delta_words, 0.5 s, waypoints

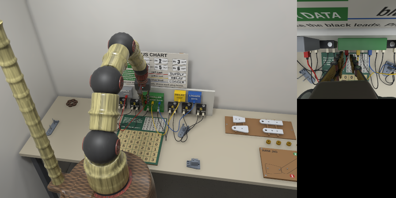R -83 1125 1362, 2 99 16, 99 0 -15, 21. Base. Camera 1264, -3 63 77, 100 5 0

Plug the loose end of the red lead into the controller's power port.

R left 15 up 86 near 83 B500500500
